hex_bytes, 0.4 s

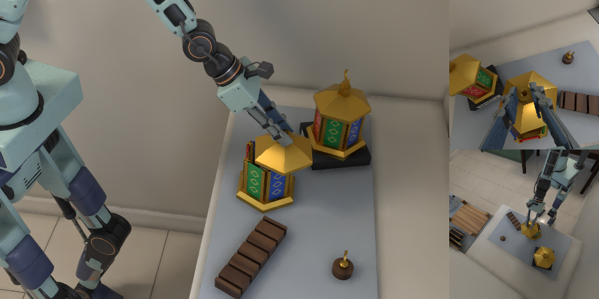R 128 847 901, 63 77 -9, -15 1 -99, 25. Base. Camera 1073, 0 71 71, 100 0 0

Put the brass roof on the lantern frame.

69E7357947CB810868DFA800800800
